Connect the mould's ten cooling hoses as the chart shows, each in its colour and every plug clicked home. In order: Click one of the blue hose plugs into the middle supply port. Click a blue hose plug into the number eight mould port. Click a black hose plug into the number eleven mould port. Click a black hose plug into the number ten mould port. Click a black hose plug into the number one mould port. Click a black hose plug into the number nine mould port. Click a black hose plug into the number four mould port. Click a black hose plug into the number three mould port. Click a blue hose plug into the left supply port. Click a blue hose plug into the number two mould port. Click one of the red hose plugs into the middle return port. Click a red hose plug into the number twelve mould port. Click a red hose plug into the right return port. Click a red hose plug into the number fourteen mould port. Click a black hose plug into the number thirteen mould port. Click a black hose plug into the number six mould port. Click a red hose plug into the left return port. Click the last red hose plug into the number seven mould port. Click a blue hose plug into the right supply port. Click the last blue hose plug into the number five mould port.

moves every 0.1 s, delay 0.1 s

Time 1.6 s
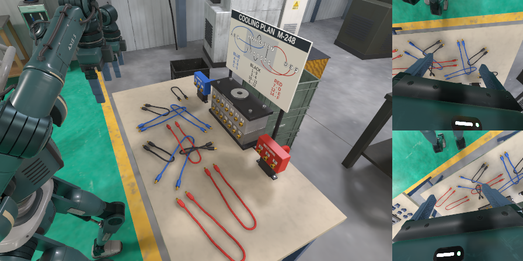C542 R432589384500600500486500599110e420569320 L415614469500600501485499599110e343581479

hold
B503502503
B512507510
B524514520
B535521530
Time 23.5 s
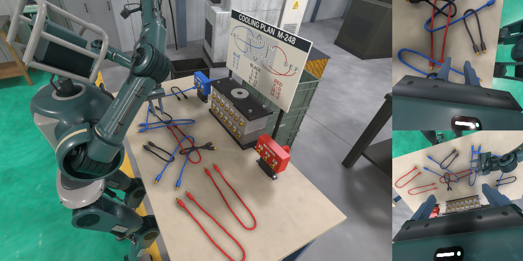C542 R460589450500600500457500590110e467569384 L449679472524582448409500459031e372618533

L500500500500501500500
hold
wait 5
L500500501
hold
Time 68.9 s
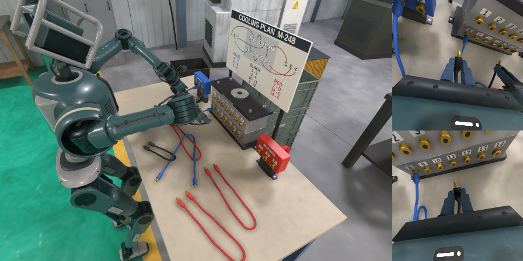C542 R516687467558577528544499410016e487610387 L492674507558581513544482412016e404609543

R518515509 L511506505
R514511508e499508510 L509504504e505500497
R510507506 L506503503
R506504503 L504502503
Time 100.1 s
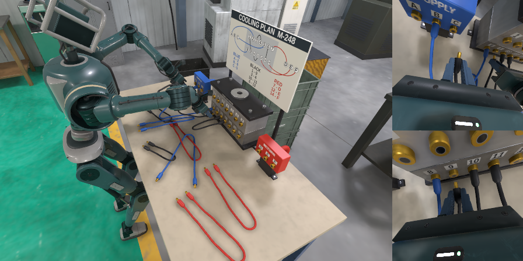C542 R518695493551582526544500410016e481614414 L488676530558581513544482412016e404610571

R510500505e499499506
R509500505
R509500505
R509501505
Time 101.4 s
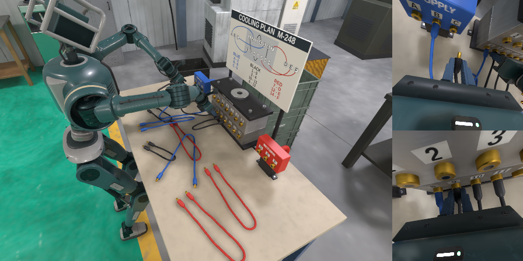C542 R524695496551582525544500410017e481615418 L488676530558581513545482412016e404610571

hold
hold
R499501500501500500514
R499501500501500500512
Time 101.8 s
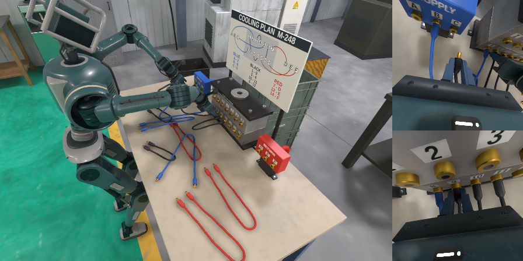C542 R524695496552582526544501410022e481615418 L488676530558581513545482412016e404610571

hold
hold
R499498499
R497495498
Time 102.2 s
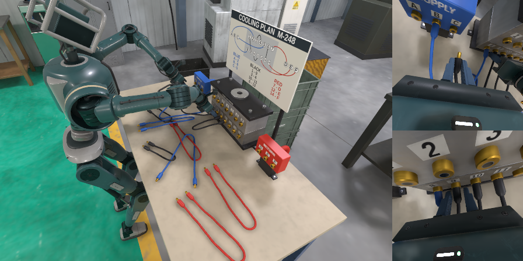C542 R524695496552581526544501410029e481615417 L488676530558581513545482412016e404610571

R493491497
R489485495
R485479491499500500500
R481475487e497478485
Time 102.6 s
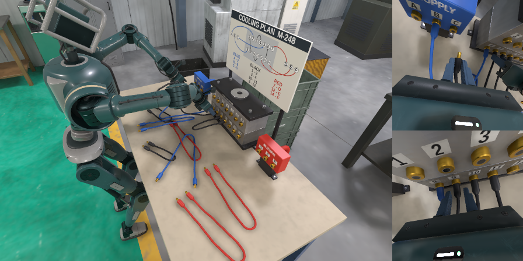C542 R520690494552581526544501410029e481613415 L488676530558581513544482412016e404610571

R481471482499502501500 L500499497501501500500
R484470477499504502500 L502498493502501501500
R489471469499506503500 L505495485503501502500
R496474461498507504500 L509492476504500502500
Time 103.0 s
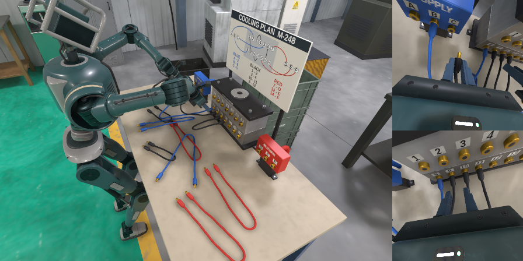C542 R512678486551582524541501409029e479603406 L488676528557581514544484412016e405610570

R500477455498508505500e490485463 L512490468506500503500e527489469
R502479450498508506500e488488459 L514488462507501503500e530487461
R502480448498508505500e486492457 L516489462507501503500
R502479450498508505500 L517493467506501503500
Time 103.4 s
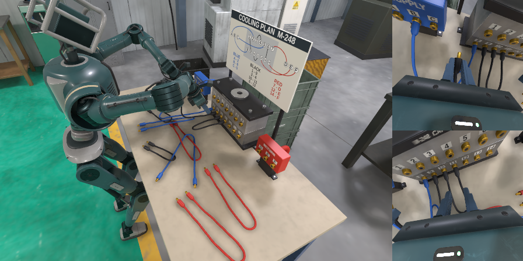C542 R512667463548587516529501404029e474597385 L495671512554581522544496410016e418605553

R501478452498508505500 L519498476504501502500
R501475451498508505500 L522504484502501501500
R502476454498508505500 L522508492501500501500
R502479460498507505500 L521510498
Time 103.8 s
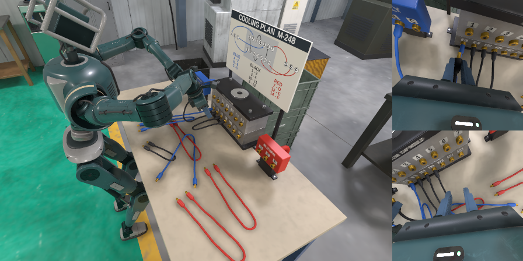C542 R512658446544589510520501402029e468597372 L503672505552582526544501410016e424607543

R501484470499506504500 L517508501
R501489480499505503500 L512506503
R500494489499503502500 L506503503
hold
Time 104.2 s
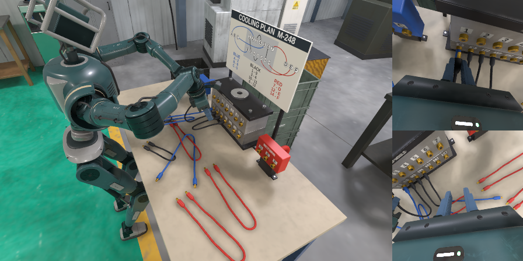C542 R512652434539592505512500401029e462599363 L509675506552582526544501410016e427611538

hold
hold
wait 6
L503500500
L507500501
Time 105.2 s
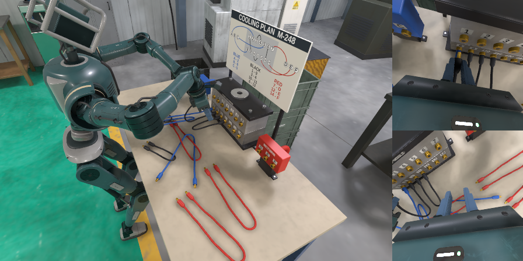C542 R512652434539592505511500401029e462599363 L510675506552582526544501410016e427611538

L511500502
L512499503
L511499503
L510499504
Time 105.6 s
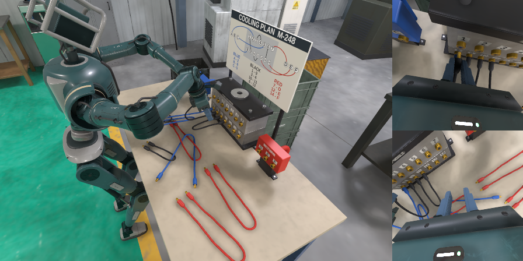C542 R512652434539592505511500401029e462599363 L514675507552582526544501410016e428613536

L509500504
L509500504
L509500504
L511500505
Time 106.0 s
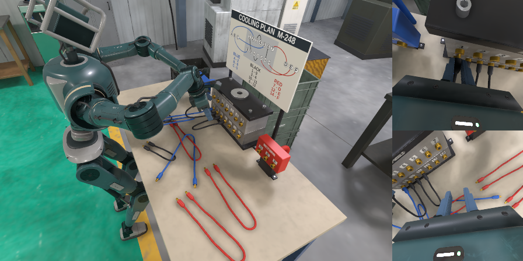C542 R512652434539592505511500401029e462599363 L518675509551582526544501410016e429615534

L510500504
L510501504
R502501500
hold
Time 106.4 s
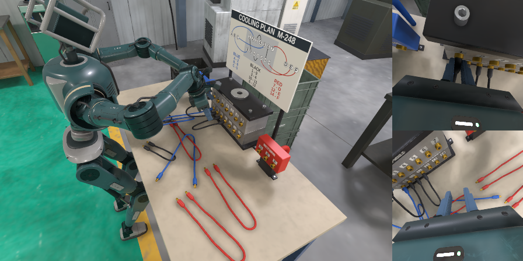C542 R512652434539592505511500401029e462599363 L520674510551582526544501410016e430615533

hold
L503501501
L499501499
hold
hold
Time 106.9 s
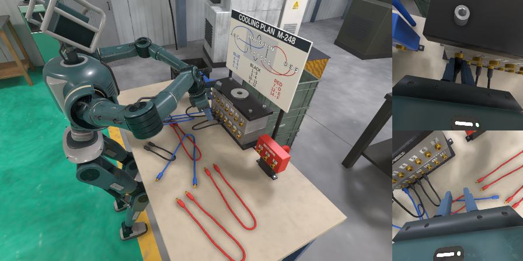C542 R513652434539592505511500401029e462599363 L520675510552582526544501410016e429615534

L499500499
hold
L499501499500501500515
R497501503500497500500e499498499 L499501499500501500512
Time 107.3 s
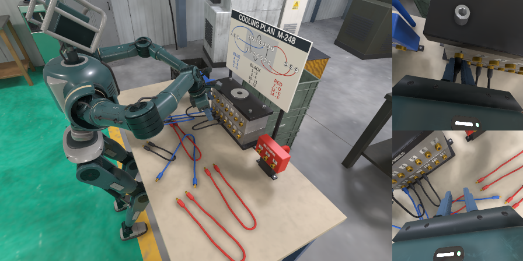C542 R513652434539592505511500401029e462599363 L519675509552581526544501410021e429615534

R493504507500492500503e499500498 L499499500
R487508514500484499500e499502497 L498496499
R481512521501477499500e499504496 L495492498
R474515528501472499500 L489486495
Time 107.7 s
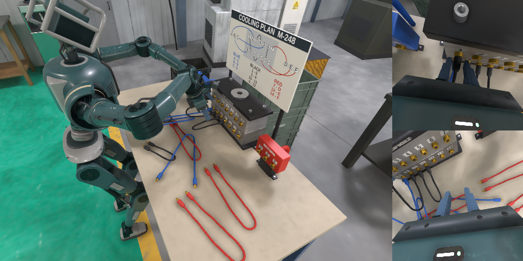C542 R507655440538591514533500406032e462599362 L518673509552581526543501410028e429614535

R469517534501470498500 L483480494
R465518539501469498500 L476477495500499501500
R462518542502469499500e511499516 L470477501499498501500
R461515544502469500500e513496522 L465482513499496502500
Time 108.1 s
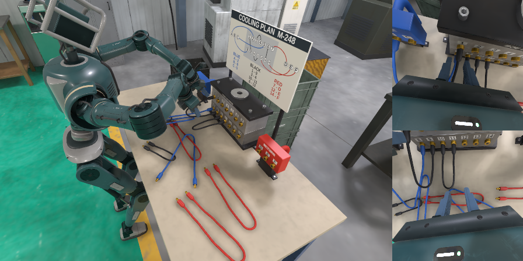C542 R495662453532590528567500425032e464600364 L510665507552582526544501410028e427608538

R460511546502469499500e514494528 L462488527499495503500
R459507548502470499500 L461494538498494504500e473486538
R458504549502470500500 L460497546498494504500e468489541
R458502549502470500500 L459497549498494504500e464493541
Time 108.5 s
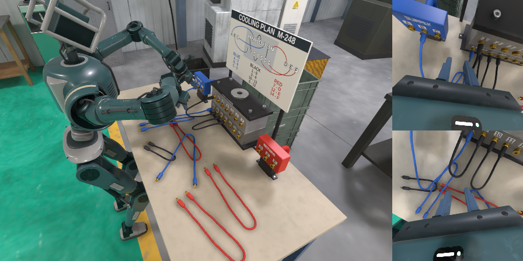C542 R478666473518589542592500462032e471598376 L494660518547584527550500414028e418601552

R458501549502470500500 L459497549498494503500e461497540
R460502549503470501500 L460498548498494503500e458498537
R461505548503469501500 L460498549498495503500e455499534
R462514546502469501500 L460498549498495503500
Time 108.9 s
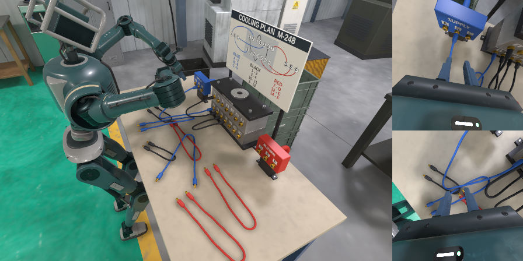C542 R461667494497588548600500506032e476597395 L477659539541587528557500418028e401599569

R465522543502470501500 L460497549499495503500
R471532536502472501500 L460498549499494504500
R475540531502474501500 L460497548498494503500
R480542525502477501500 L460497547498494503500e449510515
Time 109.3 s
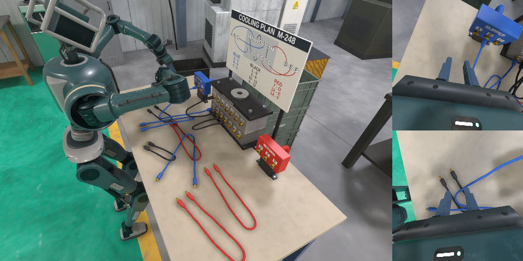C542 R446680513474587543586500552032e480612421 L457658562535589529564499423028e374602583

R485538519502481501500 L460498547498494503500e450511511
R491529512501486501500 L464497544498494503500e456512507
R495518508501492500500 L469497538498494503500
R498509504500496500500 L477498528498495503500
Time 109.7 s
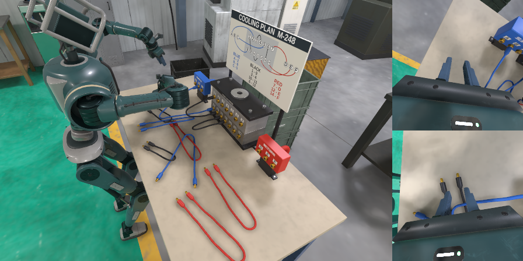C542 R441692519464586538573500568032e479623429 L443657578530591528569499428028e359606587

R500503501500499500500 L486498517
L494499508500499501500
R500500499
L500500500
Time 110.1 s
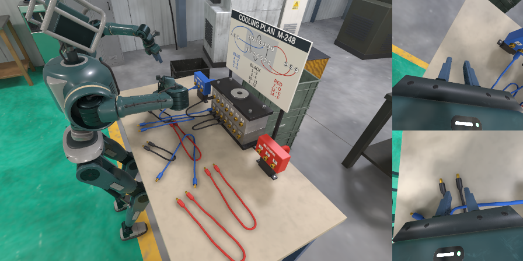C542 R441693519464585537572500570032e479625430 L438657585527592528572500430028e351609587

hold
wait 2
R499504502
R497509505500501500500
R494515509
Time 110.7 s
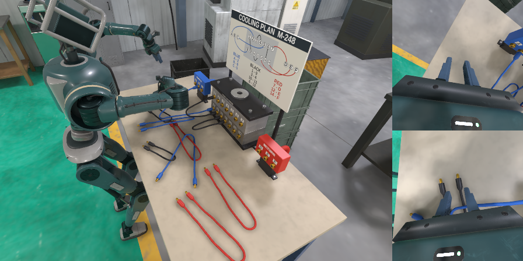C542 R440695520464586537572500569032e479626431 L438657585527592528572500430028e351609587

R492519512500501499500
R491520512500501499500
R492519509
R495514507
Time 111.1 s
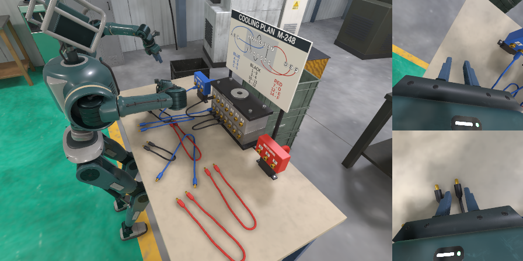C542 R437703524465586537573500568032e477630436 L438657585527592528572500430028e351609587

R497509504
R499504502
hold
hold
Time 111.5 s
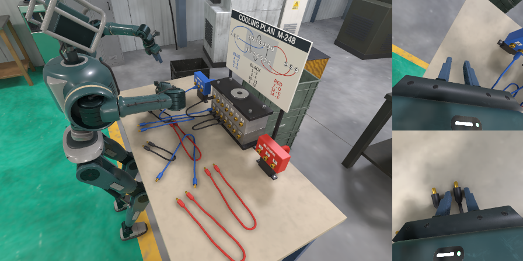C542 R436706526465586537573500568032e475632439 L438657585527592528572500430028e351609587

R499500500500500500469
hold
R500500500
hold
hold
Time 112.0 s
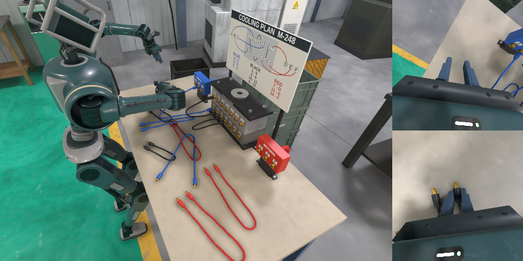C542 R436706526465586537573500568017e475632439 L438657585527592528572500430028e351609587

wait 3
R499498501
R497496502
R494493505
R491492508
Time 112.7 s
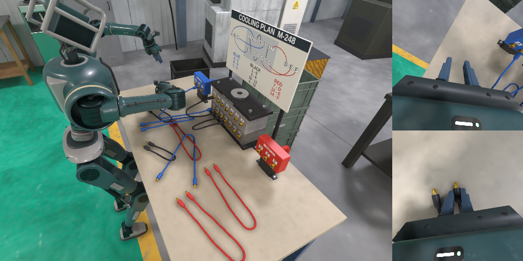C542 R436705526465586537573500568017e475632439 L438657585527592528572500430028e351609587

R486491512
R482489515e491490519
R478488518
R475488521
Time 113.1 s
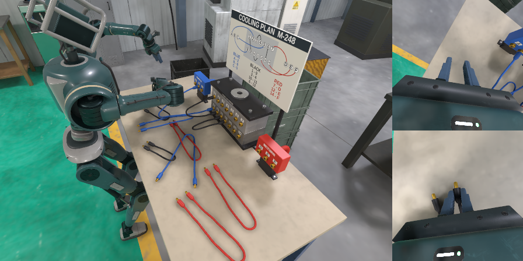C542 R430701531465586537573500568017e473629445 L438657585527592528572500430028e351609587

R474487523501501500500
R474486522
R477481519501502500500
R482475515501503500500
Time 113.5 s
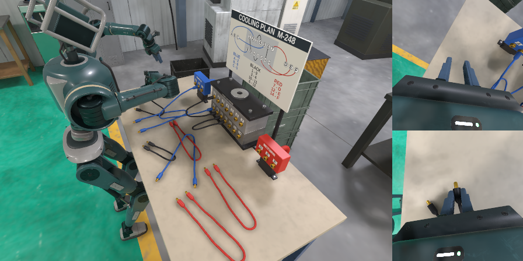C542 R419696541465586538574500568017e467626455 L438657585527592528572500430028e351609587

R488469511502504501500
R491463507502505501500
R496456503502506501500
R500452499502506501500
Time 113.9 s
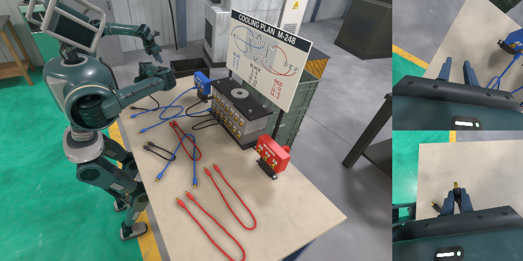C542 R414683546467584542577499563017e464618458 L438657585527592528572500430028e351609587

R504449497503507501500
R505446497503508501500
R505445497504508502500
R505445496504508502500
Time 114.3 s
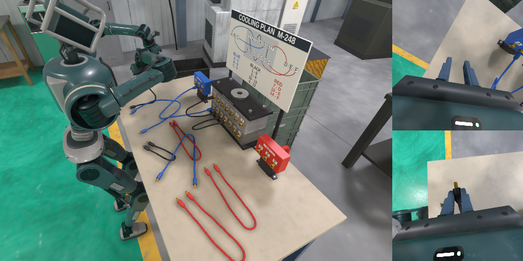C542 R414661545470582549584497555017e465605453 L438657585527592528572500430028e351609587

R506446495505508502500e500469481
R506446495506509503500
R507445495507509503500
R508447495507510503500
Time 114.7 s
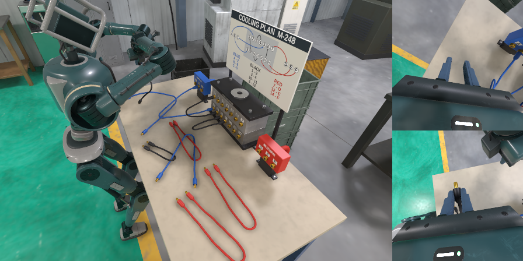C542 R417637543474576559590496543017e465592445 L438657585527592528572500430028e351609587

R510450494508511503500
R511457493508512503500
R513463491508514503500
R516469489507516503500
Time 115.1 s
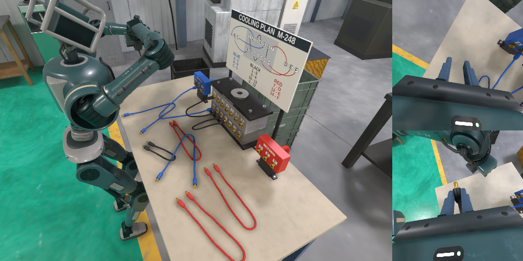C542 R421614540483567573597497525017e464580432 L438657585527592528572500430028e351609587

R518478488507518503500
R521485486506520504500
R523491485506522504500
R525495484507523504500e484478476 L500500499499500500500
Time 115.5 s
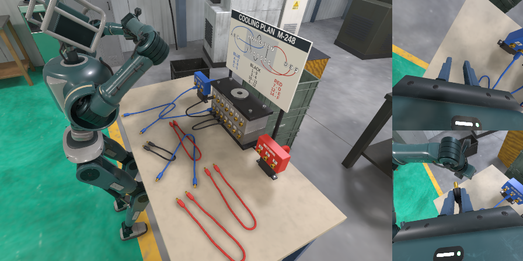C542 R429605534501558581600501498017e460571421 L438657585527592528572500430028e351609587

R525498483507523504500e485481479 L502499496497500501500
R525499482507523504500 L504498492494501502503
R526500483508523504500 L508496483490502503500
R525500484509523505500 L511494473485504505500
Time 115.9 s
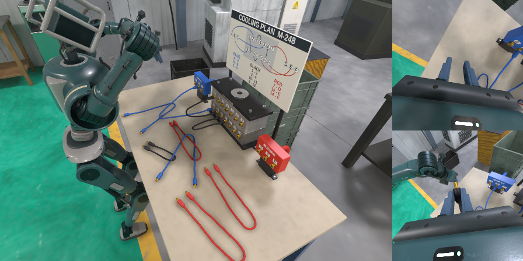C542 R440605526526550583594508466017e455565414 L439656582526594521571497430031e354608587

R525502484509523505500 L516491461480505506500
R524503484508523504500 L519489454478506506500e529490496
R524507485508523504500 L521489450477508506500e532489494
R522511486509523504500 L521489451478508505500e532494494
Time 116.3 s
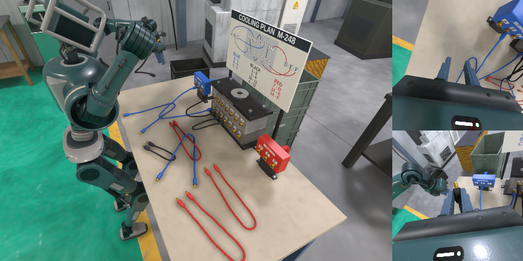C542 R449605520547543577579519442017e454564413 L445653568519598496567483428031e362605586

R521516487509523504500 L519491456480507504500
R520521488508523505500e495499520 L516495461483506503500
R519526488507523505500e495502525 L514501467488505502500
R517529489507522505500e497505527 L512505472493503501500
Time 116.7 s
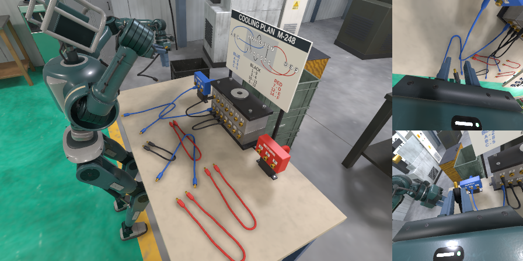C542 R458612515568538563554532422017e452563419 L453648549512593466561466428031e375604584

R514529491506519504500e499507528 L510506477
R511526493505516504500e500508525 L507507481
R508522494504514503500 L505506487
R507518496503511503500 L503504492
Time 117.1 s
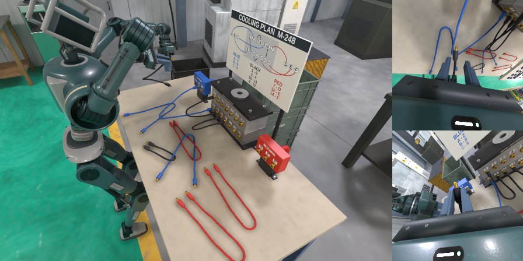C542 R464624511581538545528542414017e451566430 L458651538510591460559462429031e382604582

R505511498501507502500 L502501497
R503507498501505501500
L500500500
hold
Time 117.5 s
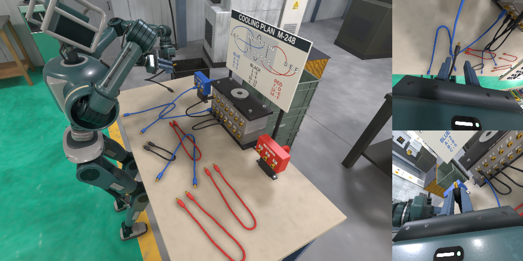C542 R467630509585539535516545412017e452568435 L459652536510591460559462429031e383604581

hold
hold
hold
hold
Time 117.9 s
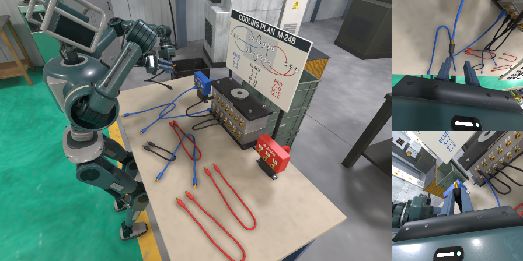C542 R467630509585539535515545412017e452569436 L459652536510591460559462429031e383604581

hold
hold
hold
hold
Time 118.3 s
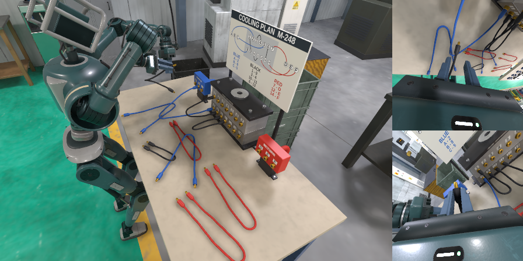C542 R467630509585539535515545412017e452569436 L459652536510591460559462429031e383604581

hold
hold
hold
hold
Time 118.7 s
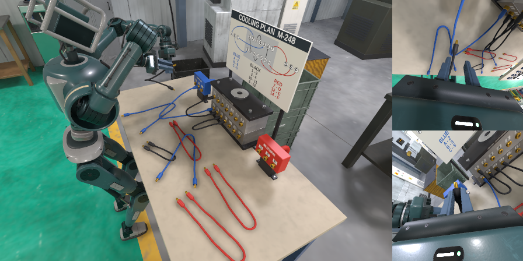C542 R467630509585539535515545412017e452569436 L459652536510591460559462429031e383604581

hold
hold
hold
hold
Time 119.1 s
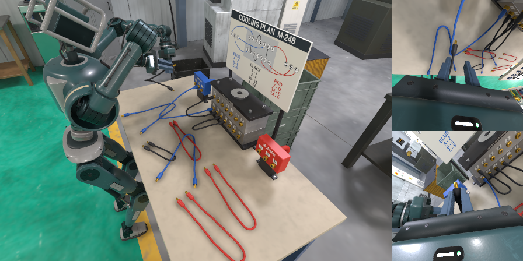C542 R467630509585539535515545412017e452569436 L459652536510591460559462429031e383604581

hold
hold
L500504499
L500509498
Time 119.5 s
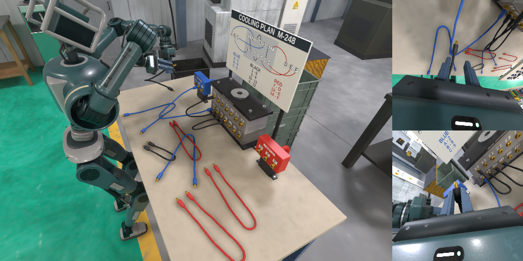C542 R467630509585539535515545412017e452569436 L459652536510591460559462429031e383605581

L500516496
L501521494
L501525492499500501500
L501525492
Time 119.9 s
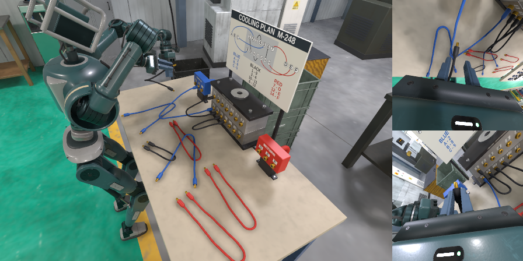C542 R467630509585539535515545412017e452569436 L459659534510591460559463429031e385608581

L501524493
L501522492
L501520492
L502517492
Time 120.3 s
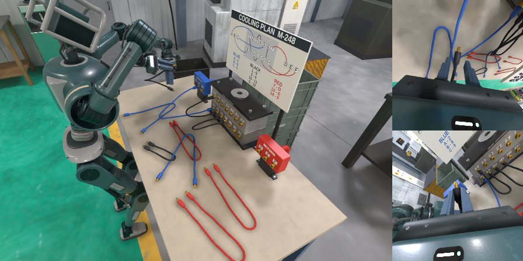C542 R467630509585539535515545412017e452569436 L460670531509591460560463429031e387612581

L502512494
L501507497e502499499
L500503499
hold
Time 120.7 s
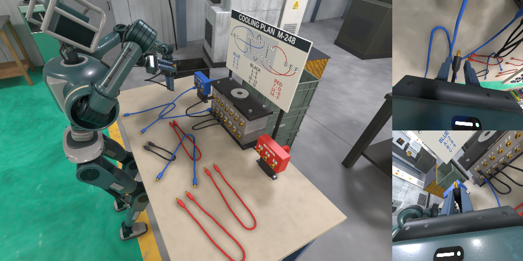C542 R467630509585539535515545412017e452569436 L460674529509591460560463429031e389612581

hold
L500500500500500500469
hold
hold
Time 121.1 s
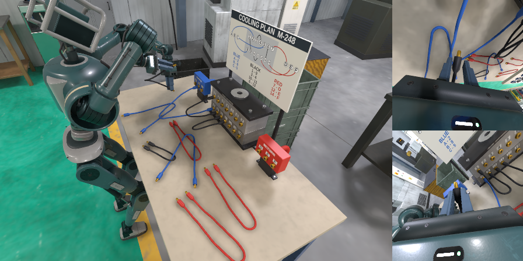C542 R467630509585539535515545412017e452569436 L460674529509591460560463429021e389612581

hold
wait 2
B500498500
B500493500
B500486500
